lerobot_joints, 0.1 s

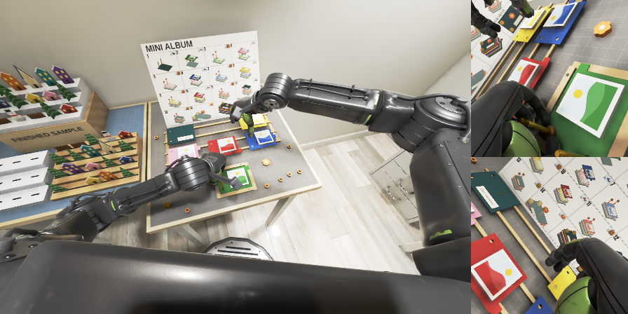R joints 84 24 -93 94 63 -54 37, 520 20 95, -1 -1 -100, 75 66 -1, 74, tips 15 2 125, 24 91 126, 7 91 125, -10 41 66, -21 39 59. L joints 25 34 -57 132 11 -90 54, 366 86 4, 0 0 -100, -98 21 0, 9, tips 18 -30 106, 18 -63 108, 6 -45 63, -10 -43 55, -22 -42 50. Torso joints 391. Base. Head 5 57. Camera 93 7 547, 55 5 -84, 9 -100 0
{"right_j1.pos": 84.4, "right_j2.pos": 23.8, "right_j3.pos": -93.1, "right_j4.pos": 94.2, "right_j5.pos": 63.2, "right_j6.pos": -54.2, "right_j7.pos": 37.2, "right_grip.pos": 77, "right_thumb_x.pos": 15.1, "right_thumb_y.pos": 2.0, "right_thumb_z.pos": 124.6, "right_index_x.pos": 23.6, "right_index_y.pos": 91.2, "right_index_z.pos": 125.6, "right_middle_x.pos": 6.6, "right_middle_y.pos": 91.4, "right_middle_z.pos": 125.2, "right_ring_x.pos": -9.8, "right_ring_y.pos": 40.5, "right_ring_z.pos": 65.9, "right_little_x.pos": -21.3, "right_little_y.pos": 38.6, "right_little_z.pos": 59.3, "left_j1.pos": 25.3, "left_j2.pos": 34.0, "left_j3.pos": -56.6, "left_j4.pos": 131.7, "left_j5.pos": 11.1, "left_j6.pos": -90.4, "left_j7.pos": 53.9, "left_grip.pos": 10, "left_thumb_x.pos": 17.6, "left_thumb_y.pos": -29.9, "left_thumb_z.pos": 106.4, "left_index_x.pos": 18.2, "left_index_y.pos": -63.0, "left_index_z.pos": 107.7, "left_middle_x.pos": 6.3, "left_middle_y.pos": -45.4, "left_middle_z.pos": 62.6, "left_ring_x.pos": -10.1, "left_ring_y.pos": -43.3, "left_ring_z.pos": 55.5, "left_little_x.pos": -21.9, "left_little_y.pos": -42.0, "left_little_z.pos": 50.4, "t1.pos": 391.1, "forward.pos": 0.0, "left.pos": 0.0, "turn_left.pos": 0.0, "pan.pos": 4.9, "tilt.pos": 56.6}

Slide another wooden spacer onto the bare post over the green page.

{"right_j1.pos": 84.4, "right_j2.pos": 23.8, "right_j3.pos": -93.1, "right_j4.pos": 94.3, "right_j5.pos": 63.2, "right_j6.pos": -54.2, "right_j7.pos": 37.2, "right_grip.pos": 77, "right_thumb_x.pos": 15.0, "right_thumb_y.pos": 2.2, "right_thumb_z.pos": 124.7, "right_index_x.pos": 23.6, "right_index_y.pos": 90.6, "right_index_z.pos": 125.6, "right_middle_x.pos": 6.5, "right_middle_y.pos": 90.8, "right_middle_z.pos": 125.2, "right_ring_x.pos": -9.9, "right_ring_y.pos": 40.6, "right_ring_z.pos": 66.1, "right_little_x.pos": -20.7, "right_little_y.pos": 38.8, "right_little_z.pos": 58.6, "left_j1.pos": 26.0, "left_j2.pos": 33.6, "left_j3.pos": -56.2, "left_j4.pos": 132.4, "left_j5.pos": 11.8, "left_j6.pos": -91.8, "left_j7.pos": 53.8, "left_grip.pos": 9, "left_thumb_x.pos": 17.7, "left_thumb_y.pos": -30.1, "left_thumb_z.pos": 106.2, "left_index_x.pos": 18.2, "left_index_y.pos": -63.1, "left_index_z.pos": 107.7, "left_middle_x.pos": 6.3, "left_middle_y.pos": -45.4, "left_middle_z.pos": 62.6, "left_ring_x.pos": -10.2, "left_ring_y.pos": -43.6, "left_ring_z.pos": 55.3, "left_little_x.pos": -21.6, "left_little_y.pos": -42.0, "left_little_z.pos": 50.3, "t1.pos": 391.1, "forward.pos": -0.1, "left.pos": 0.0, "turn_left.pos": 0.0, "pan.pos": 4.9, "tilt.pos": 56.6}
